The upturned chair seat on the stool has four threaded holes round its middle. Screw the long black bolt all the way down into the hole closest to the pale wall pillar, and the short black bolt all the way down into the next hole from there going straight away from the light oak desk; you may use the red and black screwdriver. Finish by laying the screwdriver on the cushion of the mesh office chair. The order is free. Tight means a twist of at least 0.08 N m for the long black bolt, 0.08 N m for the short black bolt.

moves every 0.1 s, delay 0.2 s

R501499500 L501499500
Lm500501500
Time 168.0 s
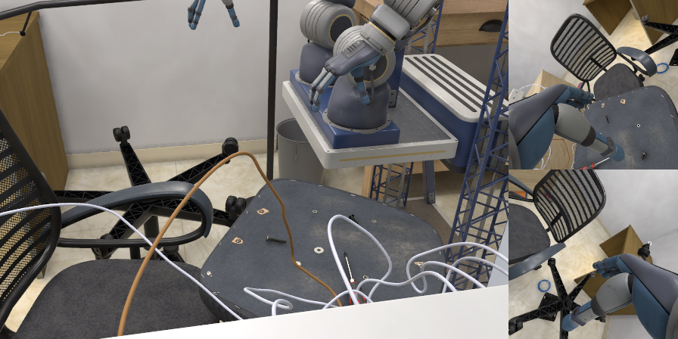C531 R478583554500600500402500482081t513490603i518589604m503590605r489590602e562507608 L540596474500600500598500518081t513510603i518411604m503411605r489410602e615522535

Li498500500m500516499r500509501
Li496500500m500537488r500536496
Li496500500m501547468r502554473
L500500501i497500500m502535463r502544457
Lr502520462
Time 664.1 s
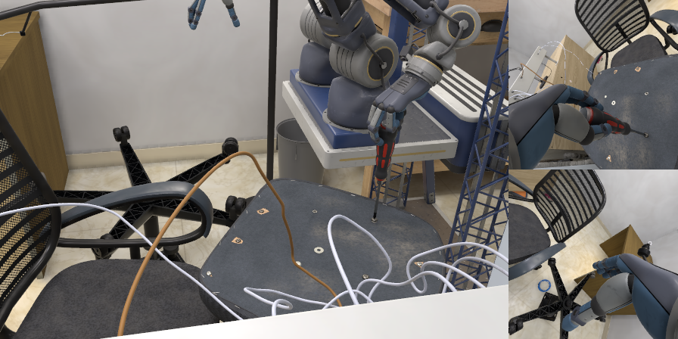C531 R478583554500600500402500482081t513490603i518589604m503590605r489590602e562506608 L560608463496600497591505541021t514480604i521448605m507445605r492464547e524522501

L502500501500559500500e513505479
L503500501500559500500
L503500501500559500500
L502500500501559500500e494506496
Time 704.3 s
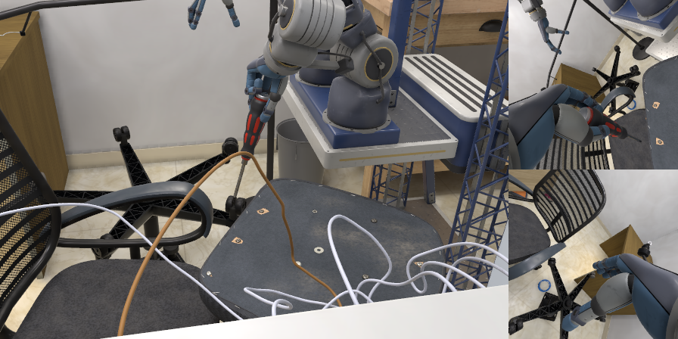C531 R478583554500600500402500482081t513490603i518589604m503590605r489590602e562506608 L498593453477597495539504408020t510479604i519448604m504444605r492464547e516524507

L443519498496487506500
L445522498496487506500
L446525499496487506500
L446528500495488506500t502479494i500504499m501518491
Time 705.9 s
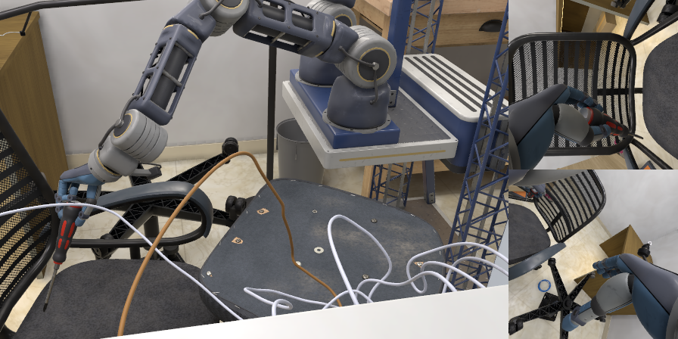C531 R478583554500600500402500482081t513490603i518589604m503590605r489590602e562506608 L416649445469586460583504444020t512480604i519449604m505445605r492464547e481568508

L500528498
L501519499
L501509500e498509501
L501502501
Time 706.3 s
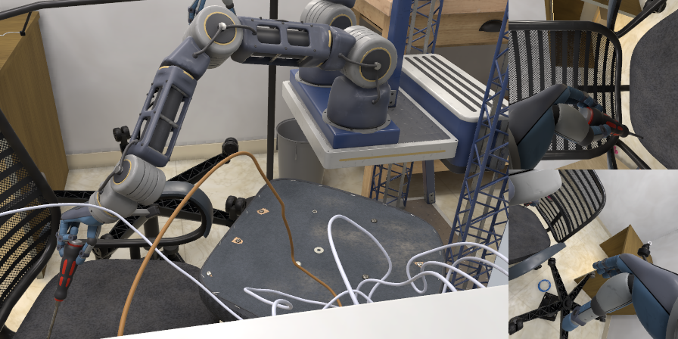C531 R478583554500600500402500482081t513490603i518589604m503590605r489590602e562506608 L415665443469586460583504444020t512480604i519449604m505445605r492464547e480578504

L500499501t503478493m499517491
hold
hold
L502503502
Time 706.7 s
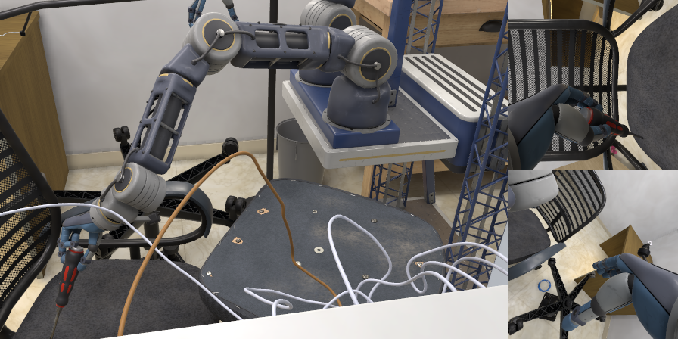C531 R478583554500600500402500482081t513490603i518589604m503590605r489590602e562506608 L415667443469586460583504444020t513480604i519449604m504445605r492464547e479579504

L503508503t499479493m502516492
L503513504
L504514505t498479493
L505514507
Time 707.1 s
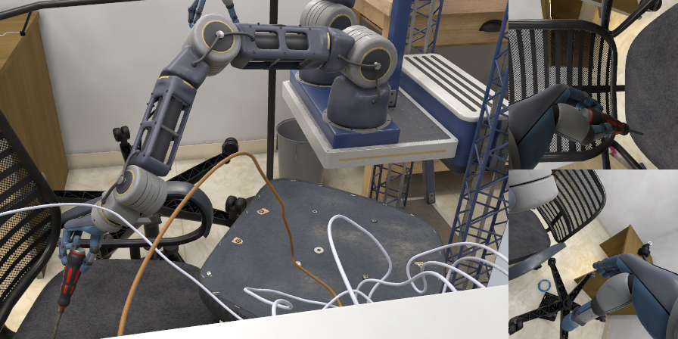C531 R478583554500600500402500482081t513490603i518589604m503590605r489590602e562506608 L415669444469586460583504444020t515480604i519449604m504446604r492464547e479581504

L506513510
L507511510
L507507509
L504504505
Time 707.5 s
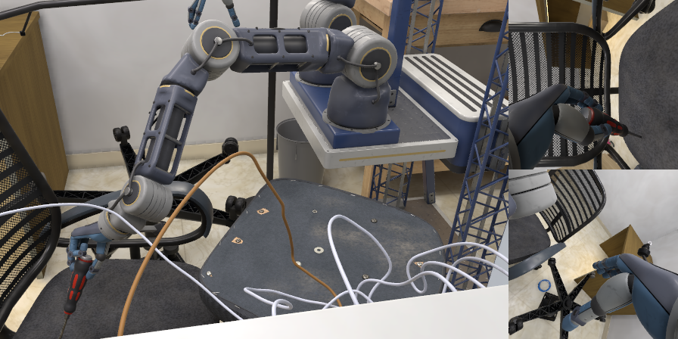C531 R478583554500600500402500482081t513490603i518589604m503590605r489590602e562506608 L417676447468586460583504444020t513480604i519449604m506445605r492464547e478583506

L501500502t499485496i499500500m499513495
hold
hold
L504505506t499486497i500501500m499511496
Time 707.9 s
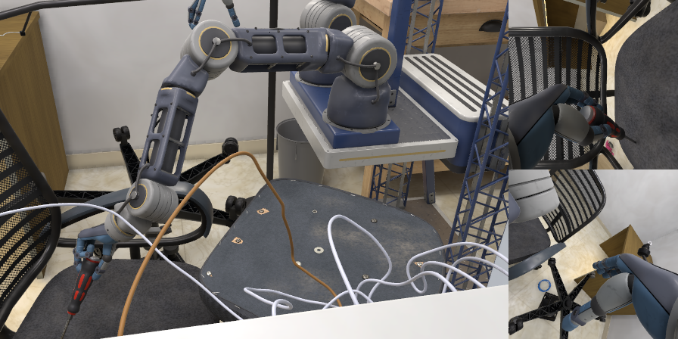C531 R478583554500600500402500482081t513490603i518589604m503590605r489590602e562506608 L419678449468586460583504444021t512480604i519448605m506445605r492464547e478583506

L507511511t499489498i501500500m499509497
L509517514t499490498i501499500m499508497
L510519515t499492498m500507498
L510521514t500493499i500499500e496513509
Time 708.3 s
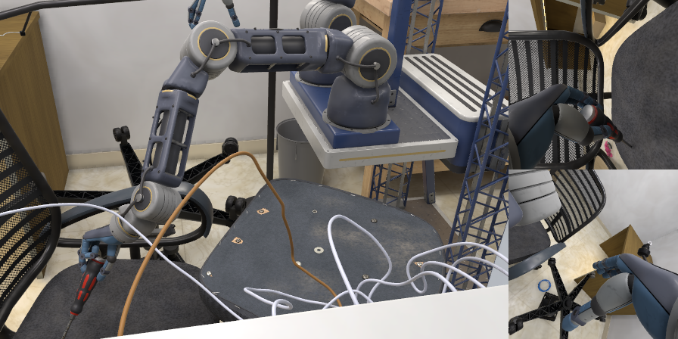C531 R478583554500600500402500482081t513490603i518589604m503590605r489590602e562506608 L421682453469586460583504444022t512481604i520447605m505445605r492464547e477585508

L510523513t500495499m500505499
L508524512i500501499m500506498r500501501
L508524510t500493499
L506524509i500502500m500507498
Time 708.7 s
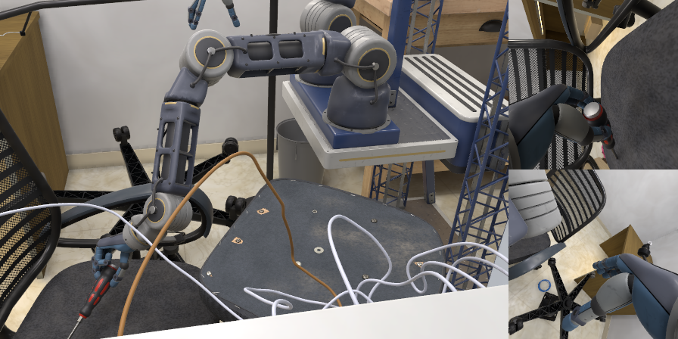C531 R478583554500600500402500482081t513490603i518589604m503590605r489590602e562507608 L425693459469586460583504444024t511482604i520446605m505445605r492464547e476591511

L505523507t500492499
L504520505
L503517504t501491498r500499500
L502512503i499503499
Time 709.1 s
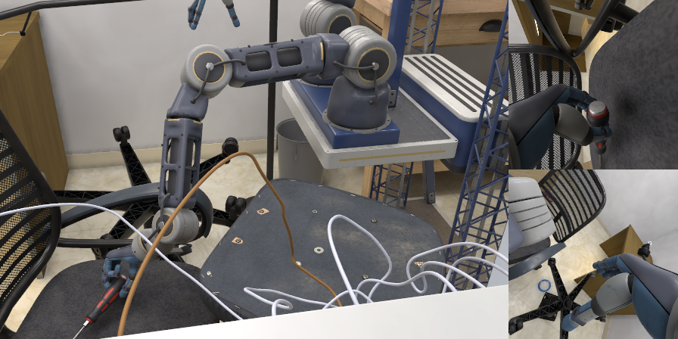C531 R478583554500600500402500482081t513490603i518589604m503590605r489590602e562507608 L427703462469586460583504444024t511482605i520446605m506445605r492465548e476598511

L501507501m499505498
L501504500
L501503500
hold
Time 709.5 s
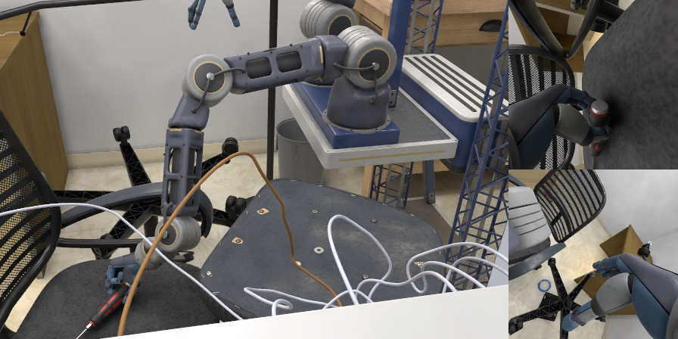C531 R478583554500600500402500482081t513490603i518589604m503590605r489590602e562507608 L427708463469586460583504444024t512482604i520446605m505446605r492464548e476602510

Lt502491499
hold
hold
L500500501
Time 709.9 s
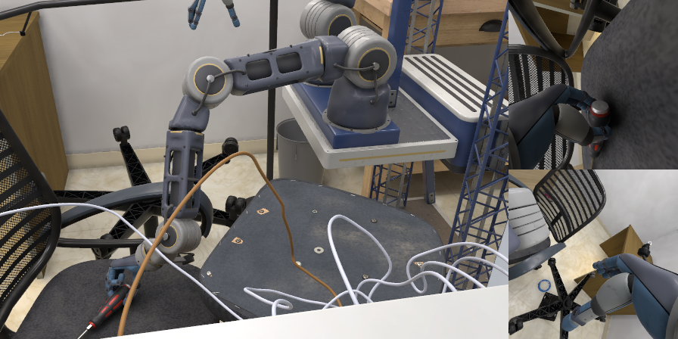C531 R478583554500600500402500482081t513490603i518589604m503590605r489590602e562507608 L427708463468586460583504444024t512482605i520446605m505446605r492464548e476602510

L500501501
L501502501
L501502500
hold
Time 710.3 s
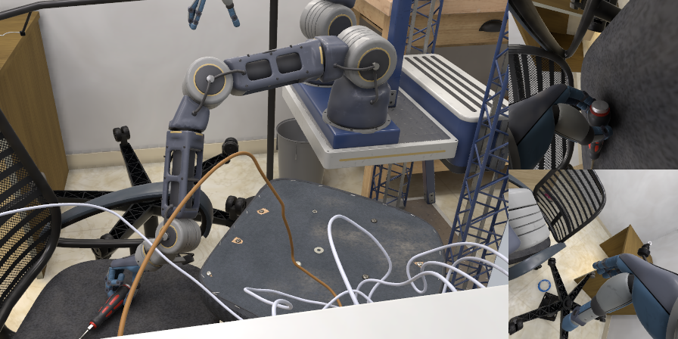C531 R478583554500600500402500482081t513490603i518589604m503590605r489590602e562506608 L427709463468586460583504444024t513482605i520446605m505446605r492464548e476603510

hold
Lt500493499m500503500
Lt500498500i500501500m500501500
Lt500501500i500499500m500499500
Lt500503500i500496500m500497500
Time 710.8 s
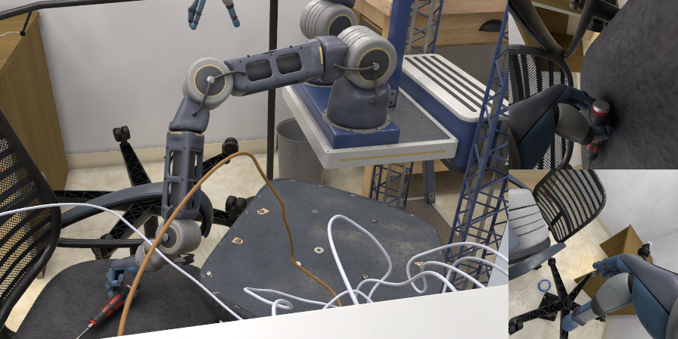C531 R478583554500600500402500482081t513490603i518589604m503590605r489590602e562507608 L427709463468586460583504444024t513483605i520446605m505446605r492464548e476603510

Lt500505500i500494500m500495500
Lt500513499i500481500m500483500r500501503
Lt500508499i500479500m500486500r500502505
Li500481499r500502506
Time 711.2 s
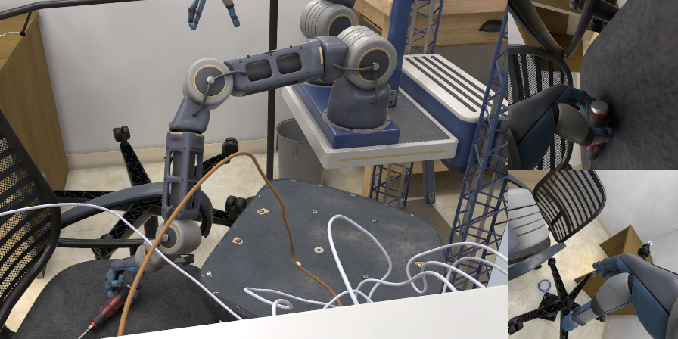C531 R478583554500600500402500482081t513490603i518589604m503590605r489590602e562507608 L427709463469586460583504444037t513489605i519440605m505439605r492464549e476603510

Lt500499500i500489499
Li501501500r500500503
Lt500500501i501505501m501499500
L501494501i500506501r500500501
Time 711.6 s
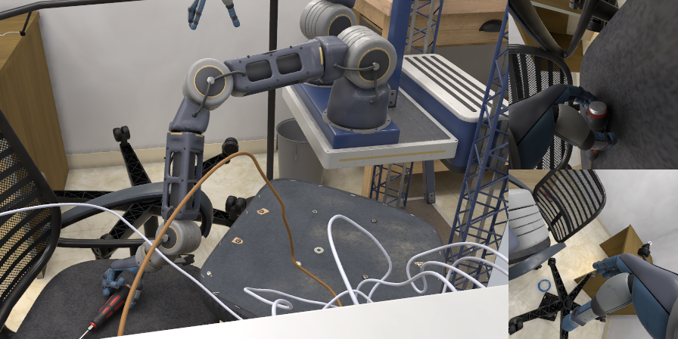C531 R478583554500600500402500482081t513490603i518589604m503590605r489590602e562507608 L427709463469586460583504444055t513493604i520422604m505429605r492466555e476603510

L502487502t500502500i500502500m500498500
L502481503m500498500
L503474503t500503499i500498500m500496500e496480509
L505464503
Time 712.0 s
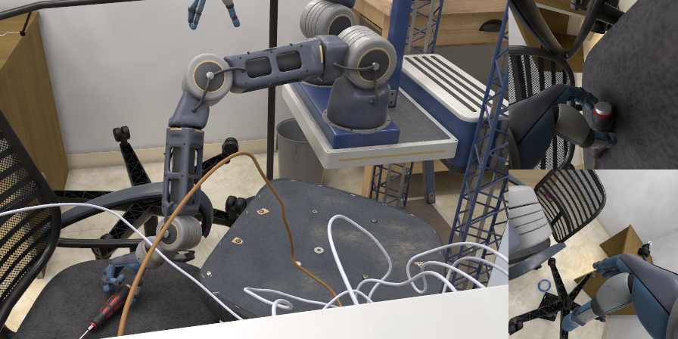C531 R478583554500600500402500482081t513490603i518589604m503590605r489590602e562507608 L427705464469586460583504444055t513494605i520427605m505427605r492466555e476599511

L506454503t500504500i500496500m500496500
L507447503
L508443504t500504500i500496500m500496500
L509442504e509450513
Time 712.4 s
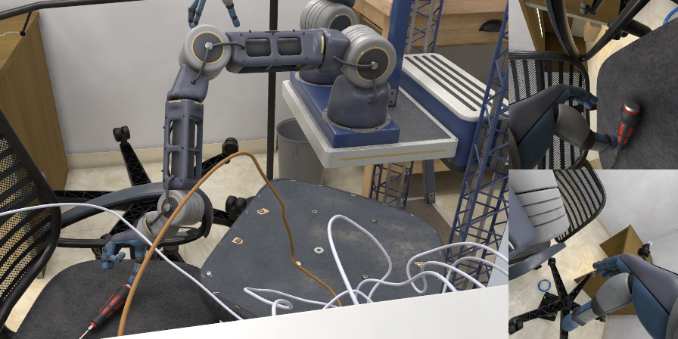C531 R478583554500600500402500482081t513490603i518589604m503590605r489590602e562506608 L430686465468586460583504444063t513498604i520423605m505423605r492466555e475582515

L509444503t500503500i500497500m500497500e512453513
L507453503e512461510
L505464502e510472507
L503480501
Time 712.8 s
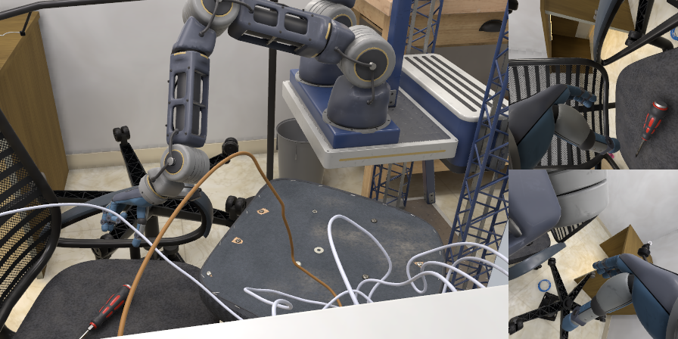C531 R478583554500600500402500482081t513490603i518589604m503590605r489590602e562506608 L433663466468586460583504444069t512502604i520420605m505420605r492466555e480562521

hold
L500499500
hold
hold
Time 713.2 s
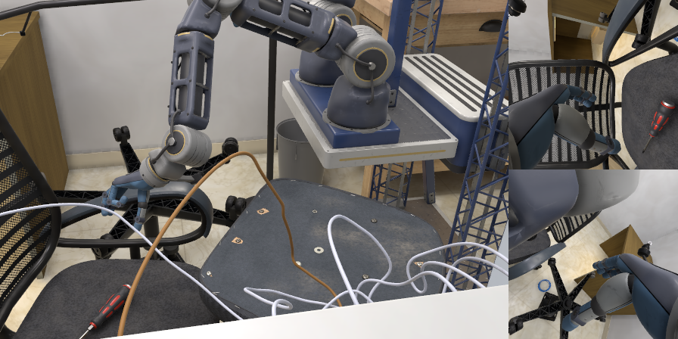C531 R478583554500600500402500482081t513490603i518589604m503590605r489590602e562506608 L434658467469586460583504444070t512502604i520419605m505419605r492466555e481558522

hold
hold
hold
hold
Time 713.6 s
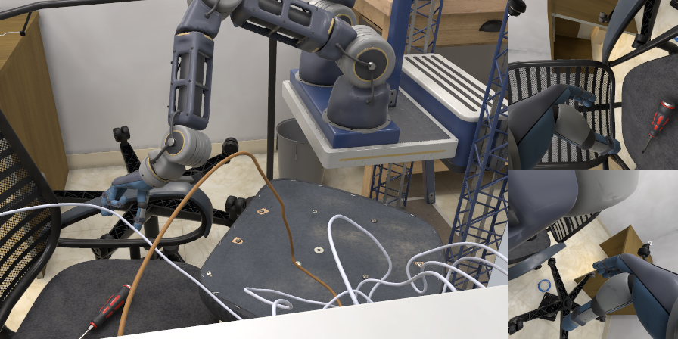C531 R478583554500600500402500482081t513490603i518589604m503590605r489590602e562506608 L434658467469586460583504444070t512502604i520419605m505419605r492466555e481558522

hold
hold
hold
hold
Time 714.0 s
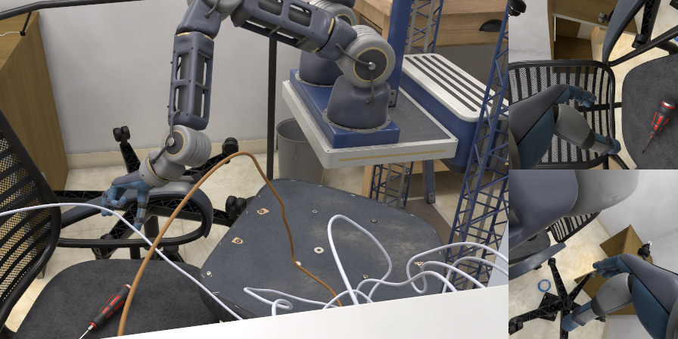C531 R478583554500600500402500482081t513490603i518589604m503590605r489590602e562506608 L434658467469586460583504444070t512502604i520419605m505419605r492466555e481558522

done
